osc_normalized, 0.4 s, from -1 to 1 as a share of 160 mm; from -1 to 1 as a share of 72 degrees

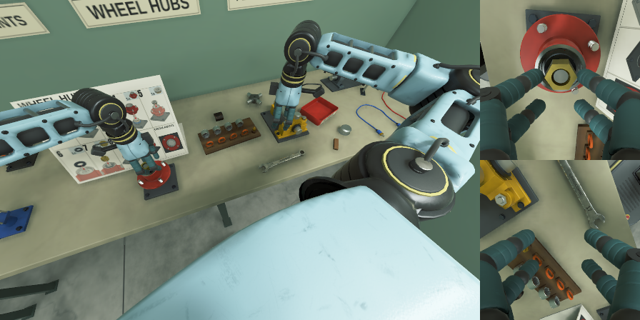R 361 -379 187, 0 0 -100, -71 71 0, 48, tips 18 -33 131, 19 32 131, -19 32 131, -19 -32 131. L 490 46 125, 0 0 -100, 98 -20 0, 32, tips 19 24 131, 19 -24 131, -19 -24 131, -19 24 131. Base. Head -35 58. Camera 110 -41 570, 43 -30 -85, -57 -82 0

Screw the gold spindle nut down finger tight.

[0.000, 0.000, 0.000, 0.000, 0.000, 0.000, 0.13, 0.000, 0.000, 0.000, 0.000, 0.000, 0.000, 0.000, 0.000, 0.000, 0.000, 0.000, 0.000, 0.089, 0.048, 0.000, 0.000, 0.003, 0.692, 0.43, 0.000, 0.000, 0.000, 0.000, 0.000, 0.000, 0.000, 0.000, 0.000, 0.000, 0.000, 0.000, 0.000, 0.000, 0.000, 0.000, 0.000]
